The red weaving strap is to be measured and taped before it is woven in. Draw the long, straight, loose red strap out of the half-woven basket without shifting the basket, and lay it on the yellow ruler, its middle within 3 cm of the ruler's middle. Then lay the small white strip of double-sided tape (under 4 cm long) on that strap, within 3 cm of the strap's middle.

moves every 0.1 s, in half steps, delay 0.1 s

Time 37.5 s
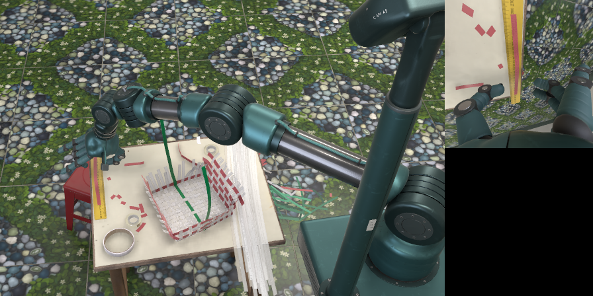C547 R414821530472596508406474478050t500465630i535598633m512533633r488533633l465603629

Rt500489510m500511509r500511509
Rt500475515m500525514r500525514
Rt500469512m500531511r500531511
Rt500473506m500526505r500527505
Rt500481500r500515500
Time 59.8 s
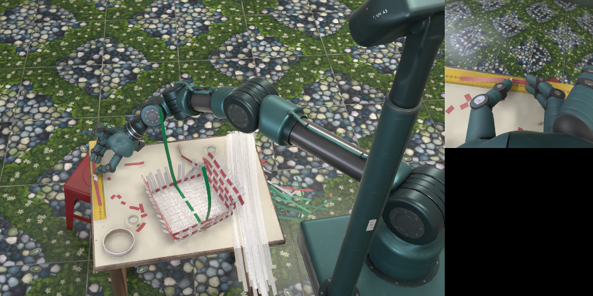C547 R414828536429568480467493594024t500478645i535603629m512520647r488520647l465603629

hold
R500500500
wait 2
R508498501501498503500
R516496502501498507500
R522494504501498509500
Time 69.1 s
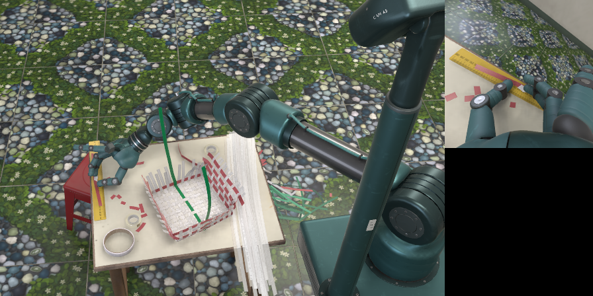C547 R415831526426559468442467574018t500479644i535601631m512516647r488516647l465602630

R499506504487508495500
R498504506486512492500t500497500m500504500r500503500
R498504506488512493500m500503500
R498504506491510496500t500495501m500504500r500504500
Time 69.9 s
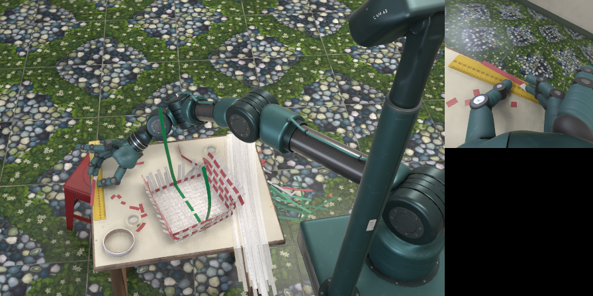C547 R414832527426559468448480583025t500477644i535601631m512521647r488521646l465602630

R499502504500508500500t500491501m500504500r500507501
R499500504504508501500t500492501r500503500
R499500504508506501500t500490500m500504500r500502500
Rt500491500
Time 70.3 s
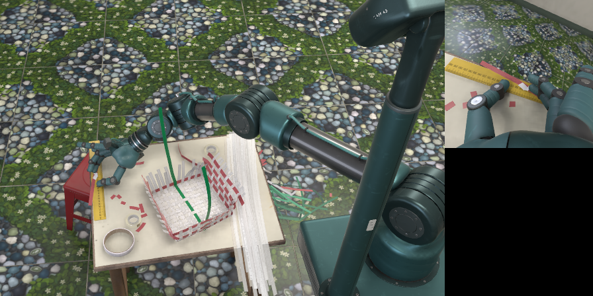C547 R414832528424559472453480586036t500472644i535601631m512525647r488528647l465602630

R500502500t500492500
R500502500502500501500
hold
Rt500496501
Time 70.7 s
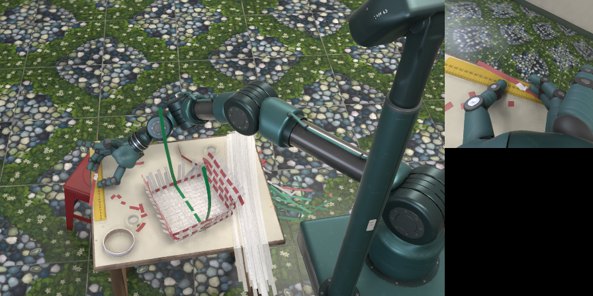C547 R414832529424559474454477586042t500467644i535601631m512528647r488528647l465602630

Rt500498501
hold
Rt500499501
Rt500500501
R500498500
R498494499t500501501
R493488497t500501500
R484486496t500502500
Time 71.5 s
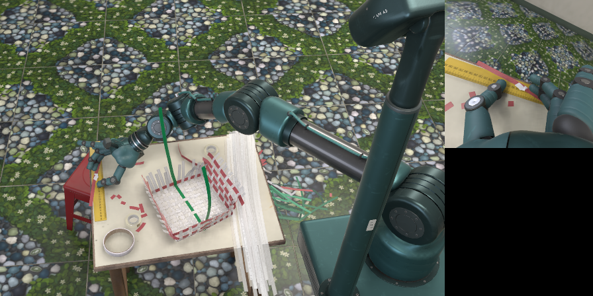C547 R414831529423559475454477586042t500467645i535601631m512528647r488528647l465602630

R477490493t500503500
R473496491
R475502492
R478506496
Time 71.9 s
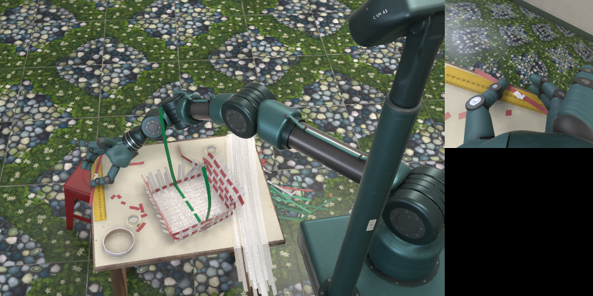C547 R409829527423559475454477586040t500469645i535601631m512528647r488528647l465602630

R486512497
R492512499
hold
hold
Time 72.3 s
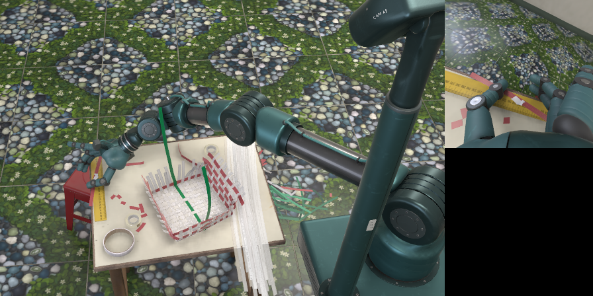C547 R407831527424559475454477586040t500470645i535601631m512528647r488528647l465602630

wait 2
R502500501t500501500m500499500r500499500
R506500500
R508500501
R510500502
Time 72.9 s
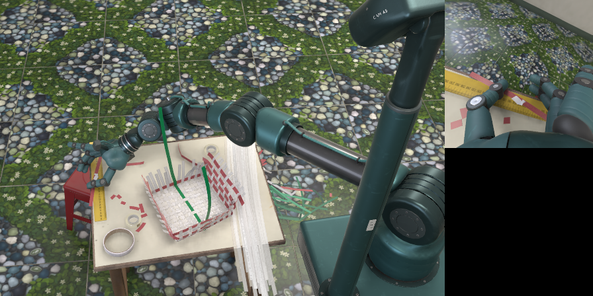C547 R407832527423559475454477586039t500470645i535601631m512527647r488527647l465602630

R510502502
R510500502
R510500502
R510500502
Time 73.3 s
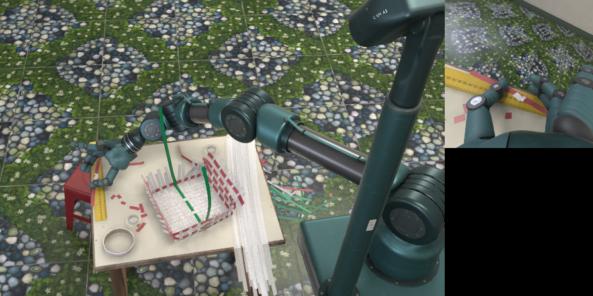C547 R409832527423559475454477586038t500470645i535601631m512527647r488527647l465602630

hold
hold
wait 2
R500498500
R504498501
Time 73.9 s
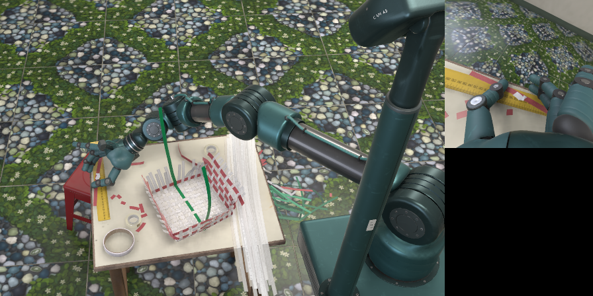C547 R410832528423559475454477586038t500470645i535601631m512527647r488527647l465602630

R506498502
R510500502
R508500501
R506500502
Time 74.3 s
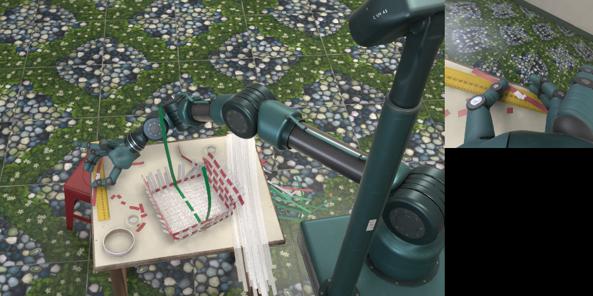C547 R411831528423559475454477586038t500470645i535601631m512527647r488527647l465602630

R502500501
hold
hold
R500494500m500501500r500501500
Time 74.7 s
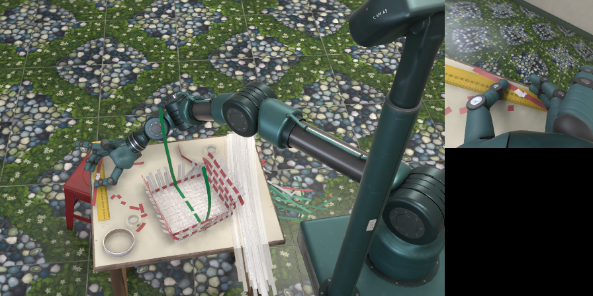C547 R412831528423559475454477586038t500470645i535601631m512527647r488527647l465602630

R502488501500502500500t500499500m500502500
R507484505497506497500
R513486510493512495500m500501500r500501500
R521492513492518493500
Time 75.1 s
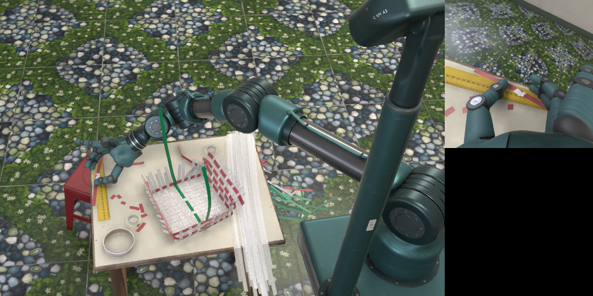C547 R413829528423560476456478587040t500470645i535601631m512528647r488528647l465602630

R524498516490520492500
R525506514490518492500
R520512514492516493500
R512512507
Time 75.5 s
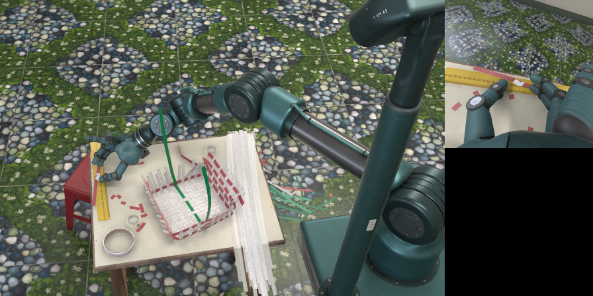C547 R417829531424562482466486593040t500470645i535601631m512528647r488528647l465602630

R503512503499504497500
hold
R498504499
R500500500
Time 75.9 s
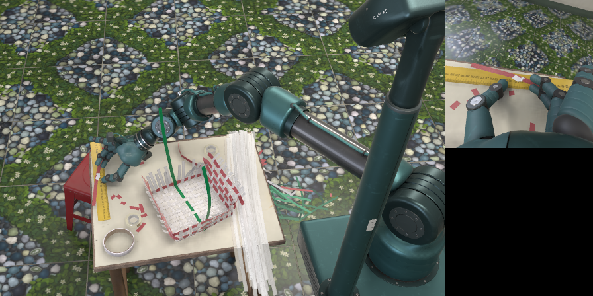C547 R418831532424563483469487594040t500470645i535601631m512528647r488528647l465602630

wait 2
R500502500
R500506500
R500508500
R500506500500498500500
R497504501500494500500
